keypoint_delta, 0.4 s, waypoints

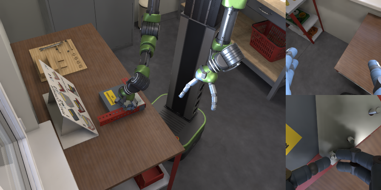R -40 1163 947, 1 100 0, 98 -1 -17, 8, tips 0 -13 129, 12 12 131, -12 12 131. L 271 861 752, -27 77 -59, -85 11 52, 126, tips 0 75 145, 12 -74 147, -12 -74 147. Base. Camera 1229, 3 74 67, 100 -4 0

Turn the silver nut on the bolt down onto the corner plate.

R501500500503500500494500503t500501500i500499500m500495500 L500500500 B500499500
